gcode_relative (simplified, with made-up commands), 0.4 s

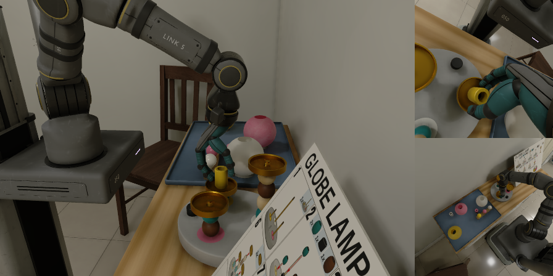R 433 -87 95, 39 -19 -90, -80 41 -44, 41, tips 13 13 104, 18 66 105, 4 66 105. Base. Camera 479 -659 410, -12 92 -38, 99 12 -3

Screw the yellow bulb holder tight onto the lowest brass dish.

G91 G1 X0.0 Y0.2 Z-0.1 A0.0 B0.0 C0.2 S34.2
M100 (thumb) 0.0 4.8 0.0
M100 (index) 0.0 -3.8 0.0
M100 (middle) 0.0 -4.1 0.0
